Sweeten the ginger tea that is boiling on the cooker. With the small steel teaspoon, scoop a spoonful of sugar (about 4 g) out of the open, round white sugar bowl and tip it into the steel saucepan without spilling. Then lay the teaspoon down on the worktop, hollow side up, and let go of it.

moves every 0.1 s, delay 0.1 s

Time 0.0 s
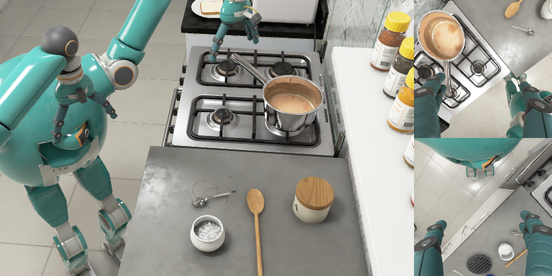C546 R424684435500600500578500563126t500425646i512574647m488574647e381655382 L519668494500600500423500436126t500575645i512426647m488426647e473640544

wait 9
Lt500499500i500501500m500501500
L499502501498497500500t500495500i500505500m500505500
L499504501496494500500t500491500i500509500m500509500e504508511
L498507503494489500500t500492502i500503501m500503501
L497511504491484501500t500484504i500511503m500511503
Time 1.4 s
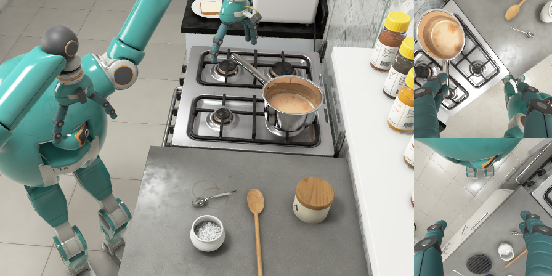C546 R424684435500600500578500563126t500425646i512574647m488574647e381655382 L518669494500600496427497432118t500568646i512433647m488433647e473643549

L495513505488480501500t500496499i500506499m500506499
L494515506486478500500t500495498i500508499m500508499
L494516507486476500500t500498497i500506498m500506498e490522536
L494516506486475501500t500494499i500510499m500510499e491526535
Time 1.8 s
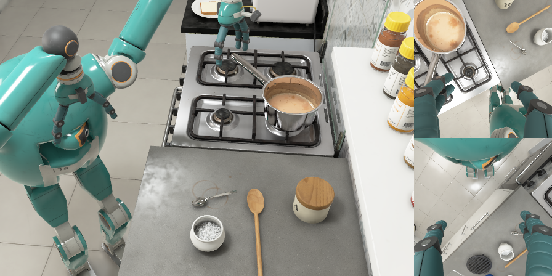C546 R424684435500600500578500563126t500425646i512574647m488574647e381655382 L516675496504598478451483415101t500559646i512441647m488441647e471651563

L494516505485476501500t500493500i500511500m500511500e489527533
L494516506485476501500t500492500i500512498m500512498e484527531
L494516506486475501500t500493500i500512493m500512493e482527529
L494516506486476501500t500493500i500513488m500513488e482528526
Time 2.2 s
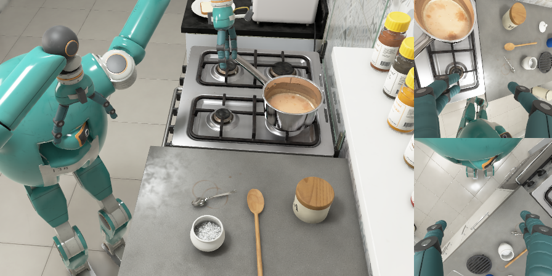C546 R424684435500600500578500563126t500425646i512574647m488574647e381655382 L514682498514591460484463409079t500551646i512455646m488455646e465663576

L494515505487478501500t500493497i500510486m500510486e482527523
L494515504488478501500t500492493i500505492m500505492e489534519
L495515499490480501500t500492490i500504495m500504495e499534513
L496518492492483502500t500488487i500504499m500504499e505526506
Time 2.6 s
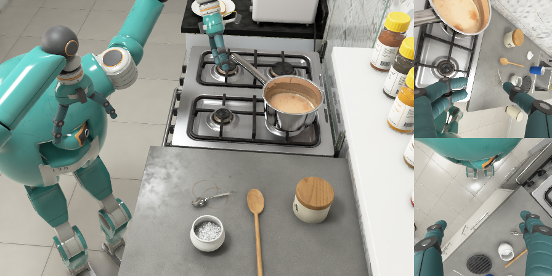C546 R424684435500600500578500563126t500425646i512574647m488574647e381656382 L512688499528582451514446417056t500541641i512468632m488468632e460676585

L498521482497488505500t500489490i500504499m500504499e518514497
L499523471502493507500t500491498i500505498m500505498e532500485
L500524461507497508500t500506504i500501500m500501500e541487475
L501525457509500509500t500503499e545481466
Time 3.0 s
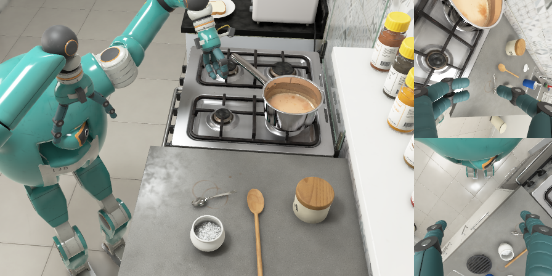C546 R424684435500600500578500563126t500425646i512574647m488574647e381655382 L511697490529584453531446422039t500529632i512473630m488473630e471677580

L501526454509501510500t500500497e548484458
L502527454509502510500t500496496
L502527454510502509500t500498499i500503499m500503499
L502526454510502509500t500499500i500500499m500500499
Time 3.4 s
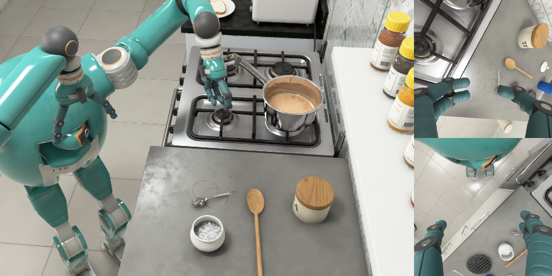C546 R424684435500600500578500563126t500425646i512574647m488574647e381655382 L511709471515593466536462414041t500530630i512472631m488472631e492673559

L501526454509501509500t500499500i500499500m500499500
L501526454509501510500
L502527454509502510500i500499501m500499501
L502527454509502509500
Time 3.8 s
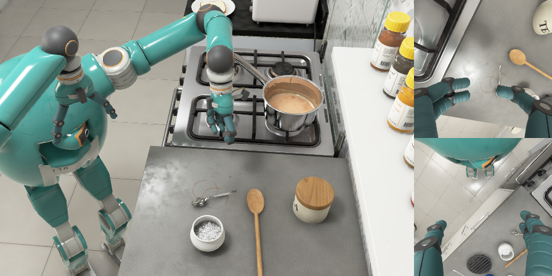C546 R424684435500600500578500563126t500425646i512574647m488574647e381655382 L511721451500598479538481410041t500529630i512472630m488472630e507679533

L501525457509502508500
L500522462508501507500e506509449
L500516472505501505500e502503463
L501510482503501503500
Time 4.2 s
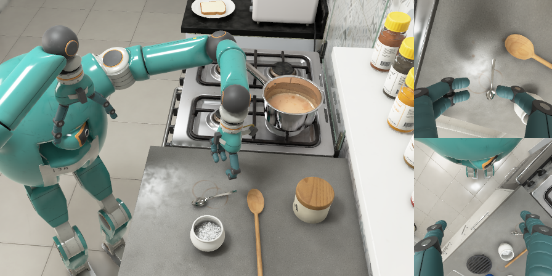C546 R424684435500600500578500563126t500425646i512574647m488574647e381655382 L512731434488599492538497407041t500529630i512472631m488472631e511684511

L501506491501500502500
L500502497
L500500500500500500500
L500499500
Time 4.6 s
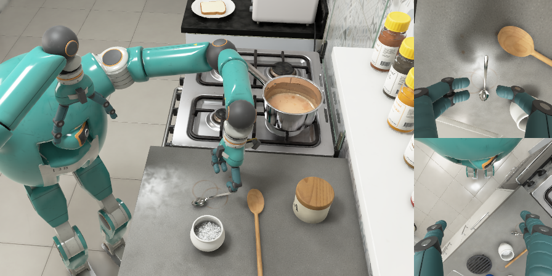C546 R424684435500600500578500563126t500425646i512574647m488574647e381655382 L512733431485599494537500407041t500529630i512472631m488472631e511684508

hold
hold
hold
L500503500t500495500i500505500m500505500
L501508500
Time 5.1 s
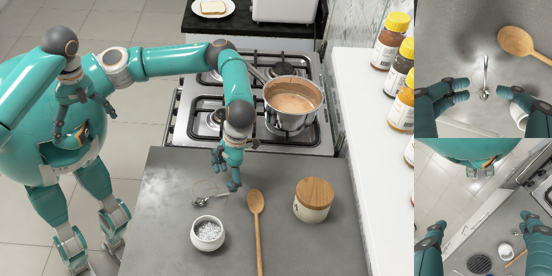C546 R424684435500600500578500563126t500425646i512574647m488574647e381655382 L512733430486599494537500407040t500529630i512472631m488472631e511685508

L503515499i500505500m500505500
L504520498t500497500i500505500m500505500
L504524498i500505500m500505500
L503524499500499500500t500498500
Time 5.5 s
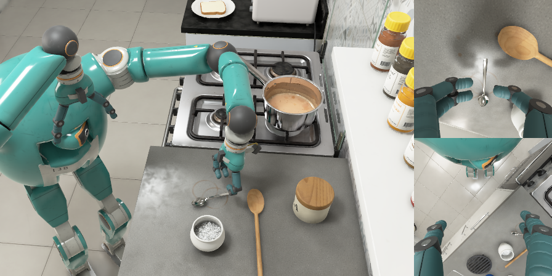C546 R424684435500600500578500563126t500425646i512574647m488574647e381655382 L513740430486599495537500407029t500524630i512478631m488478631e511688507

L502520500t500497500
L501516500t500499499i500502499m500502499
L500511500t500494496i500506497m500506497
L500508500t500499499i500502499m500502499
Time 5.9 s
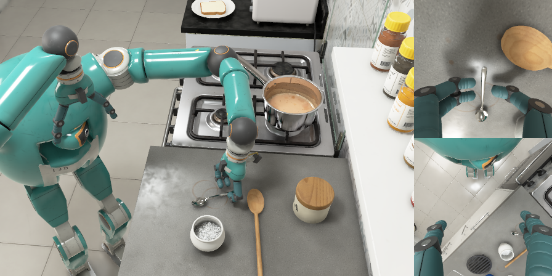C546 R424684435500600500578500563126t500425646i512574647m488574647e381655382 L514748430485599494538500407023t500521629i512482630m488482630e512691507

L500505500t500500501i500498501m500498501
L500503500
hold
hold
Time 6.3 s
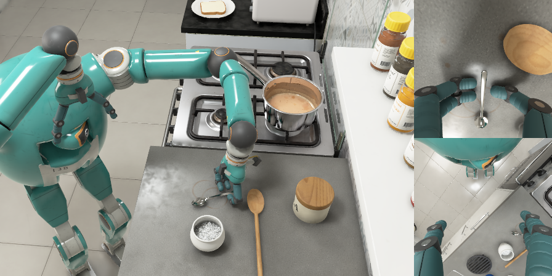C546 R424684435500600500578500563126t500425646i512574647m488574647e381655382 L514750430486599494538500407021t500520629i512482630m488481631e512691507

L500503500
L500504500
L500504500i500497502
hold
Li500497503
Li500496504
Lt500496501i500501503m500504500
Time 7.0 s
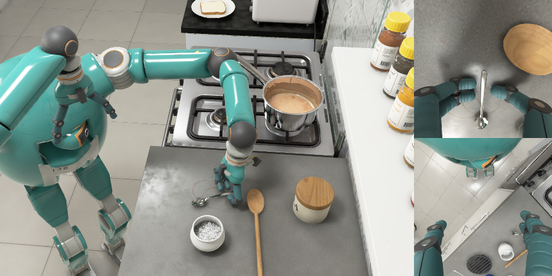C546 R424684435500600500578500563126t500425646i512574647m488574647e381655382 L514750430486599494538500407022t500520629i512482629m488481631e512691507

Lt500495500i500503502m500505500
Lm500505500
Lt500496500i500503501m500505500
Li500503502m500505500
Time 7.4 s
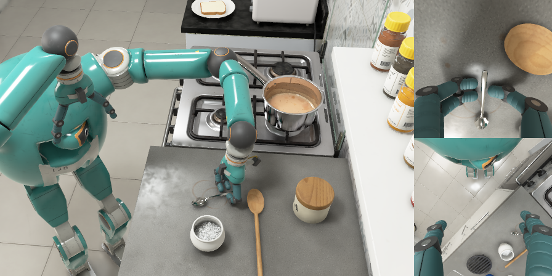C546 R424684435500600500578500563126t500425646i512574647m488574647e381655382 L513750430486599495538500407013t500515629i512485629m488486631e512691507

Lt500497500i500503502m500505500
Lt500497500i500503502m500505500
Lt500497500i500503502m500505500
Lt500497500i500503502m500505500
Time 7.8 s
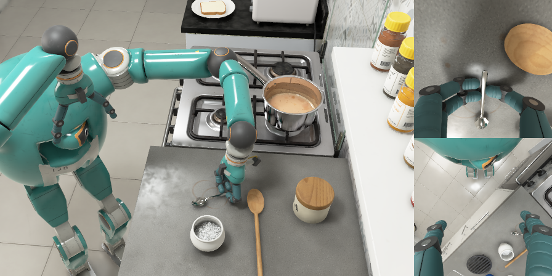C546 R424684435500600500578500563126t500425646i512574647m488574647e381655382 L513750430486599495538500407005t500512629i512488629m488491631e512691507

L500504499t500502500i500503501m500500499
Lt500502500i500504501
hold
Li500503501
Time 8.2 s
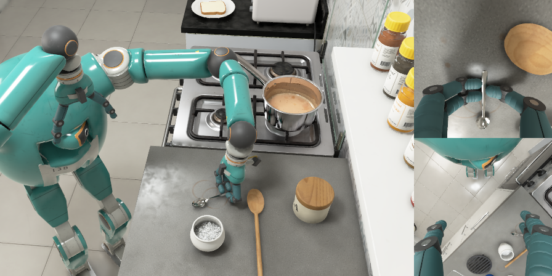C546 R424684435500600500578500563126t500425646i512574647m488574647e381655382 L513750430486599495538500407004t500513629i512492629m488492630e512691507

Li500503501
Lt500499500i500498501
Lt500497499i500499501m500501500
hold
hold
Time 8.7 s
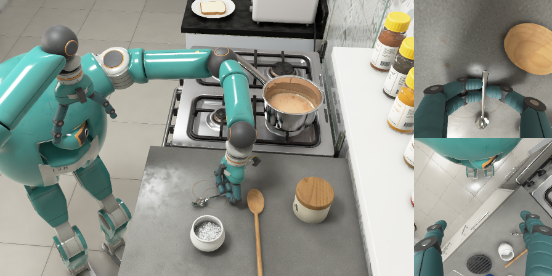C546 R424684435500600500578500563126t500425646i512574647m488574647e381655382 L513750430486599494538500407003t500512629i512491629m488492630e512691507

L500502500
L500501500
L500498500
L500494500
L500488500t500499500i500502500m500502499
L501482499499501499500i500501500
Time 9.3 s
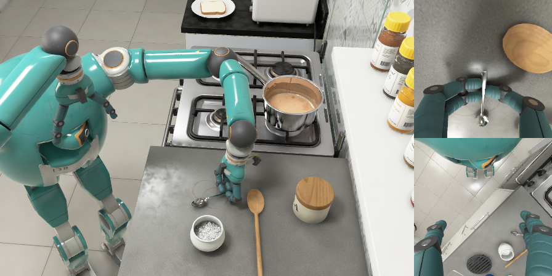C546 R424684435500600500578500563126t500425646i512574647m488574647e381655382 L513748430486599495538500407003t500511629i512491630m488492630e512690507

L502475496499502496500
L502471493500503493500i500501500m500503499
L503466487501504489500m500501500e496482485
L504463483502505485500t500499500e494479479
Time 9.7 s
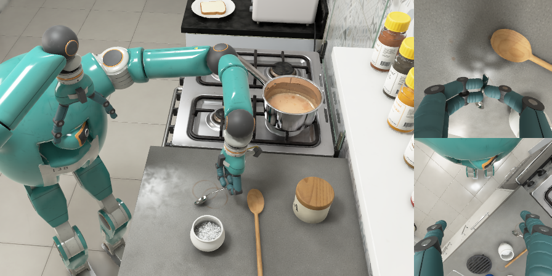C546 R424684435500600500578500563126t500425646i512574647m488574647e381655382 L515736427495600494534496406000t500511629i512492630m488494630e511685504

L504461480504504481500t500499500i500501500
L503461478506503479500m500501500
L501467477508501478500t500499500i500501500
L500472476509500477500e480476459
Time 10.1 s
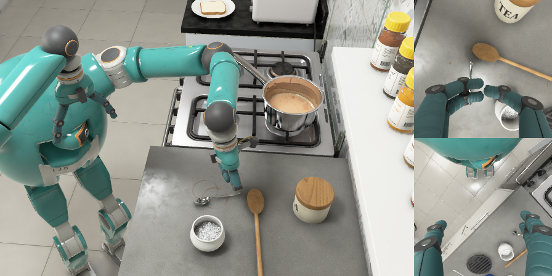C546 R424684435500600500578500563126t500425646i512574647m488574647e381655382 L517719418524597502528495404000t500510629i512493630m488494630e506676490

L499479475509500477500t500499500i500501500e476474460
L497483475509500477500m500501500e472474462
L496487474509500477500t500499500i500501500e468477461
L496489474509500478500e465481461
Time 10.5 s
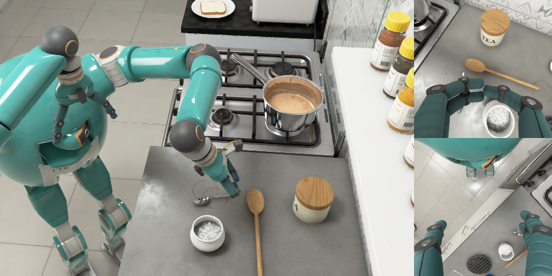C546 R424684435500600500578500563126t500425646i512574647m488574647e381655382 L516711407555582515527499404000t500509629i512494630m488495630e494665473

L496492477508500480500t500499500i500501500e466486465
L496493480507500482500m500501500e468491470
L497497487504500489500i500501500e480497482
Lt500499500e492499493
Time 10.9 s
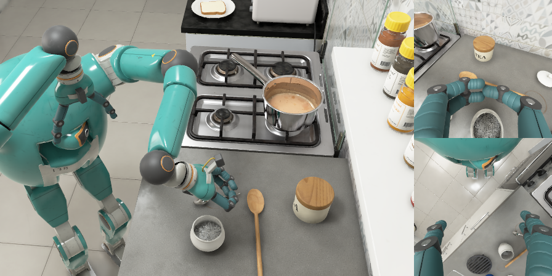C546 R424684435500600500578500563126t500425646i512574647m488574647e381655382 L515708399573564522527502404000t500508629i512495630m488496630e481662460

hold
Lm500501500
Li500501500
L500501501500500501500i500499500m500499500
L500502504499500504500t500507501i500492501m500491501
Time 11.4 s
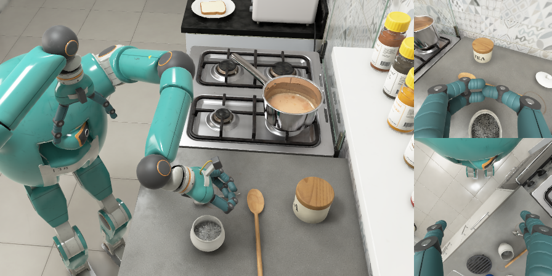C546 R424684435500600500578500563126t500425646i512574647m488574647e381655382 L515708399574564522527502404000t500507629i512495630m488496630e481661460

L501505508498500508500t500517502i500482501m500481501
L501508515496501514500t500520502i500479501m500478501
L502512521495501519500t500515501i500484500m500484500
L503515525494501524500
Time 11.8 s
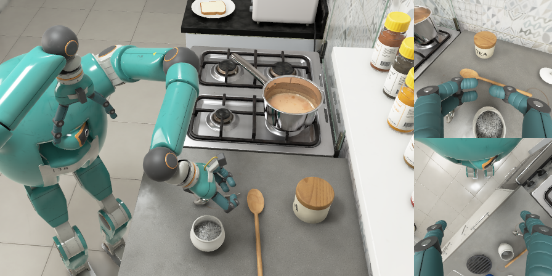C546 R424684435500600500578500563126t500425646i512574647m488574647e381655382 L515711403563575519526502404030t500524631i512478631m488478631e488661469

L503518527493501526500
L503520528492501527500
L503522528492501527500t500500499
L504525529493501528500
